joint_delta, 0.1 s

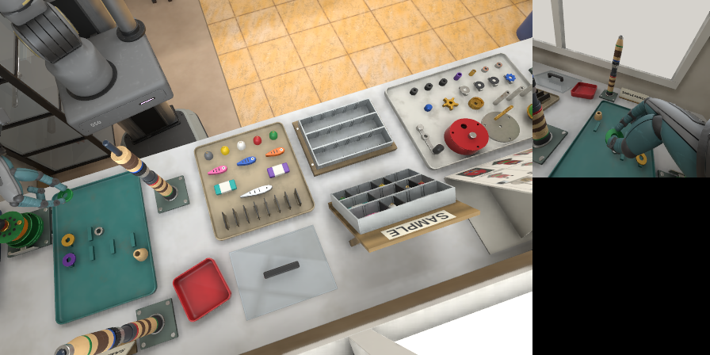R joints -16 -3 -48 129 63 35 -53, 439 -92 911, 16 48 -86, 95 -31 1, 6, tips 13 27 104, 13 54 105, 6 37 55. Torso joints 444. Base. Camera 792 232 1419, -34 11 -93, 45 89 -6

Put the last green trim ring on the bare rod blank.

R481479538407376607598494t500509497i501491497m500500499 B500500500
